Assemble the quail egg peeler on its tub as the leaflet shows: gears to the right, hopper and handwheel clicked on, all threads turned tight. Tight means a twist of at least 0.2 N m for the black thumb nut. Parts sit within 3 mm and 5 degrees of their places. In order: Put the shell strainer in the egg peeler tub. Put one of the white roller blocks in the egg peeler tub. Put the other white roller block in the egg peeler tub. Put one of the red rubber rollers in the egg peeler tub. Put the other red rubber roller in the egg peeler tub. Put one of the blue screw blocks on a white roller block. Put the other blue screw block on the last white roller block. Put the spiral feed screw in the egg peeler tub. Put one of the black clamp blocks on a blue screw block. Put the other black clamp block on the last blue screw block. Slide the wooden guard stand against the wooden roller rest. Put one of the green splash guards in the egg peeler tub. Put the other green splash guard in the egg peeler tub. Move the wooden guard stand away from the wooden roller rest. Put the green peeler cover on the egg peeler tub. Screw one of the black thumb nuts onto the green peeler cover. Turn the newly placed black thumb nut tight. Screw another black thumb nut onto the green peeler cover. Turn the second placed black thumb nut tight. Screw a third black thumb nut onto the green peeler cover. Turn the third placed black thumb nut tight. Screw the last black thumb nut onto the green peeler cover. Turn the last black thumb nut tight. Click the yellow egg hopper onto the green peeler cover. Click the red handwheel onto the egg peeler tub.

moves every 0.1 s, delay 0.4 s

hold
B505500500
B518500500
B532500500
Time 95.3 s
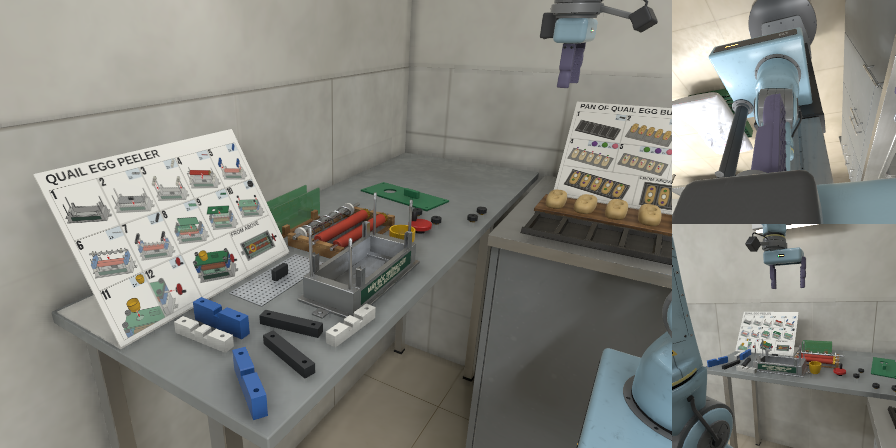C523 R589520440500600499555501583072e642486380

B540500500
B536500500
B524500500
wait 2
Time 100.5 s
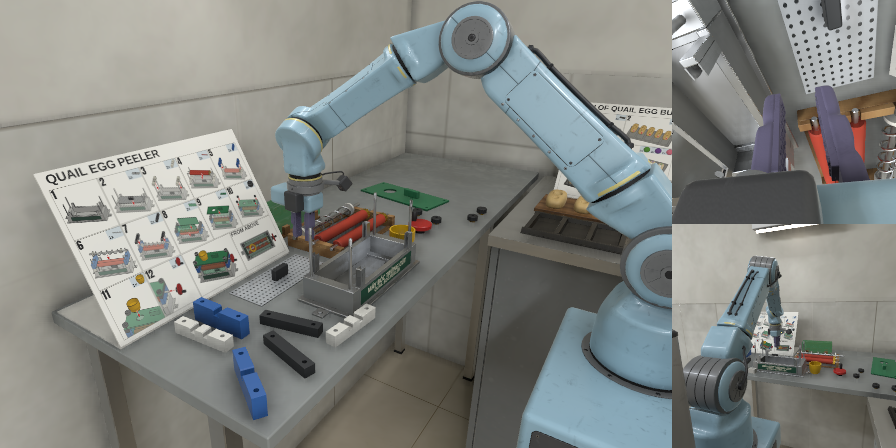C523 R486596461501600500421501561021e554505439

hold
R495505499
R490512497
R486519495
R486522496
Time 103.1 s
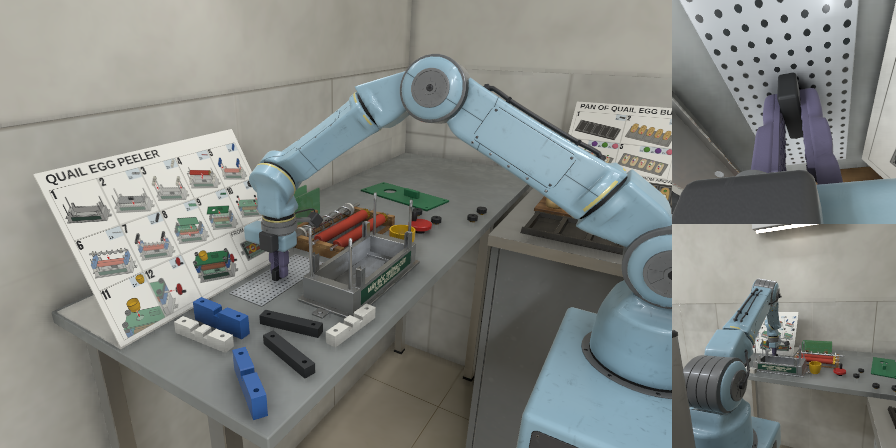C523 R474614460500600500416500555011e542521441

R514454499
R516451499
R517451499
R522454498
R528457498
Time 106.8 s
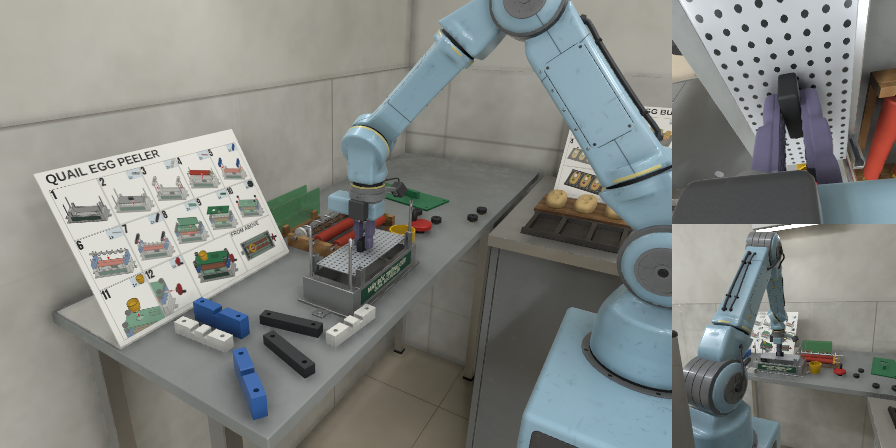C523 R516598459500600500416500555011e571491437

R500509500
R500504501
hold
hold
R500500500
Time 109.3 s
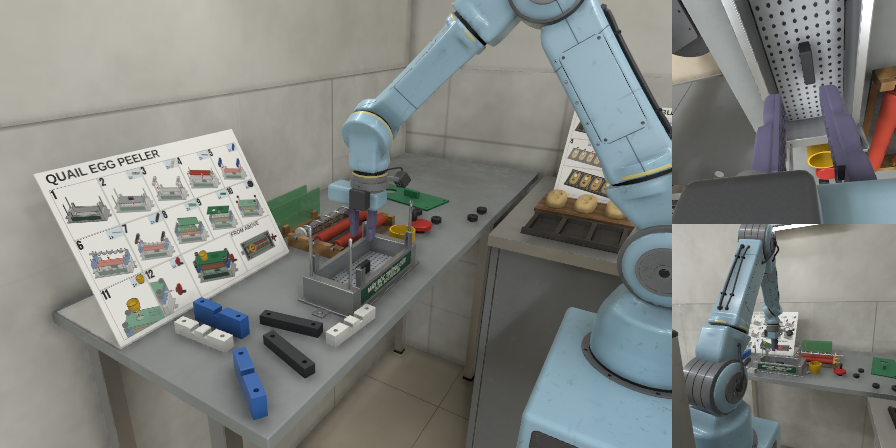C523 R516588451500600500417500556028e575486431

R497494450
R497507452500502500500
R498519456
R498533468500502500500
R498543481
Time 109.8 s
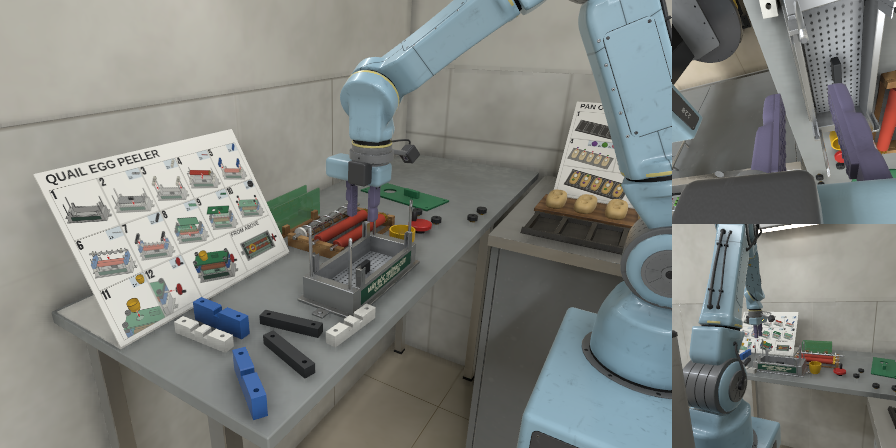C523 R516572429500600500420500559029e584478417

R499547491499502500500
R500542497
R501532500
R500521500
R500510500
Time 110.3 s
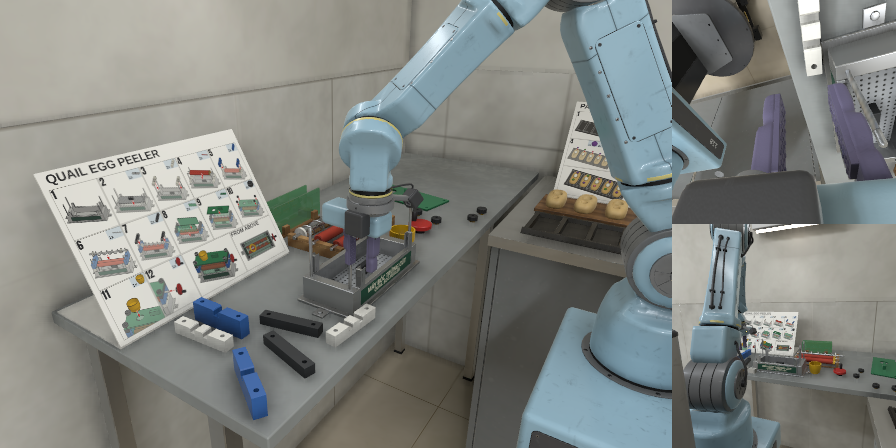C523 R515588412500600500421500562029e577480413

R500503500
hold
hold
R498506504500501500500
R497512509
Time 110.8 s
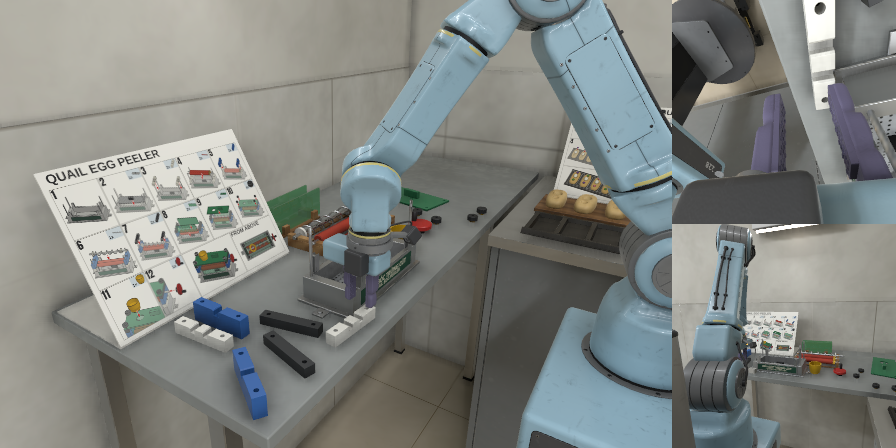C523 R515601411500600500422500563029e567486415

R496518511
R496520511
R497520508
R498518505
R499515502
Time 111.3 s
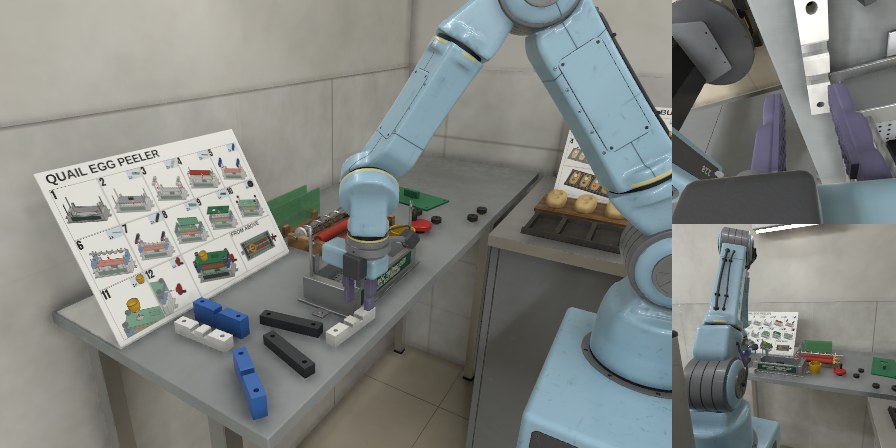C523 R514604414500600500422500563029e565487416

R500512501
R499507501
hold
R499500500
R499500500500500500471
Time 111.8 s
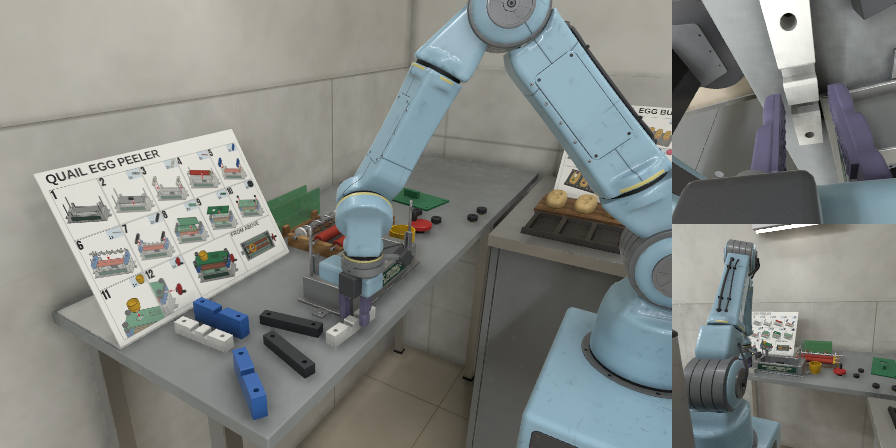C523 R513614417500600500422500563029e558493419

hold
hold
hold
hold
hold
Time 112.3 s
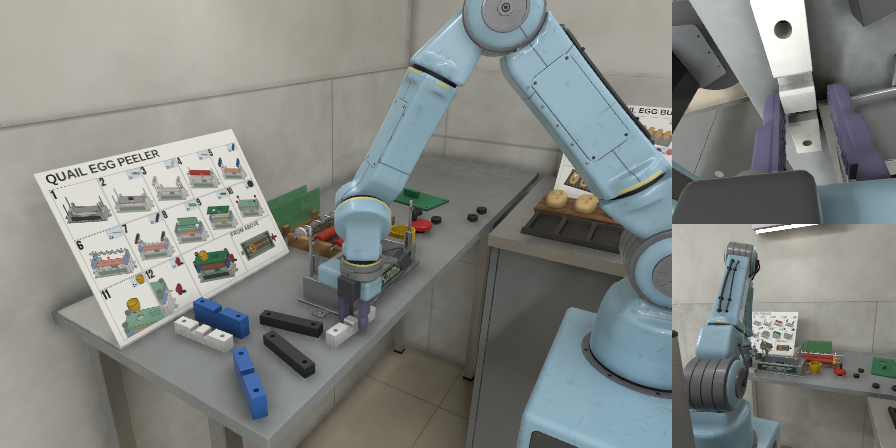C523 R512615417500600500423500563026e556494420

hold
hold
R501490500
R501479500
R501471500
R500469501
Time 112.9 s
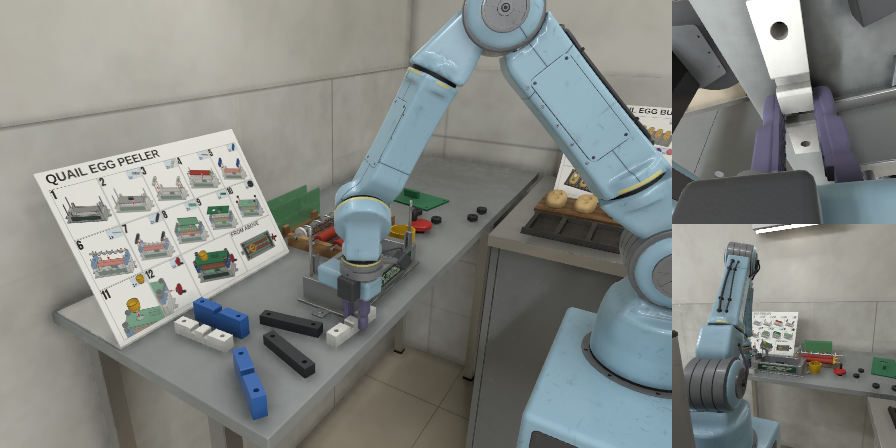C523 R512615417500600500423500563019e556494420

R499467500
R500467500500501500500
R501467500500508500500
R501469502500516500500
R501473502500524500500
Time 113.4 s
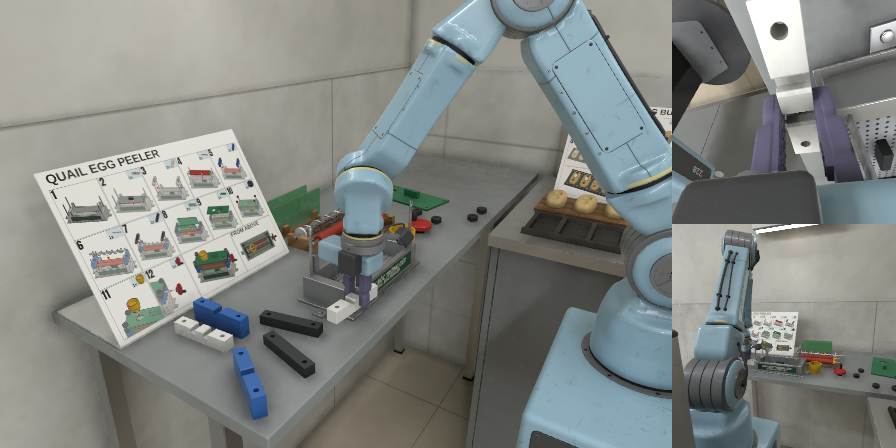C523 R512602417500600500423500563019e564489419

R501478502500529500500
R501480503500532500500
R502481503500533500500
R503483503500533500500
R503485504500532500500
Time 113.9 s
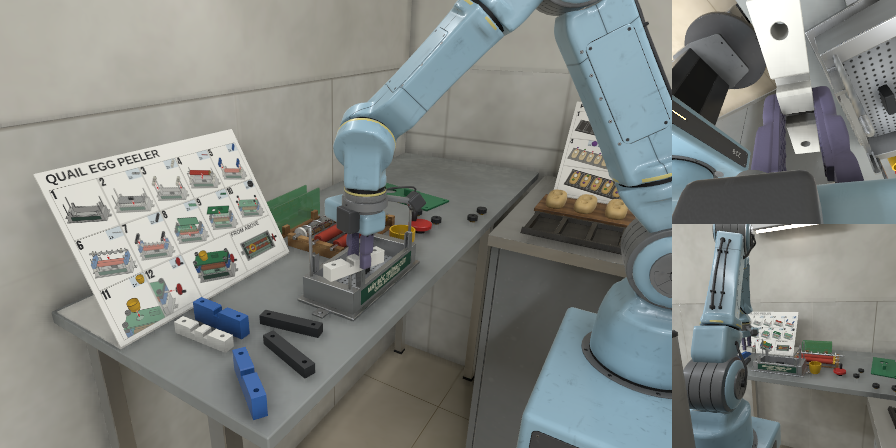C523 R513586418500600500443500582019e575481414

R504487507499532500500
R505489508499533500500
R507493510500532500500
R508496511500531500500
R506498509500523500500
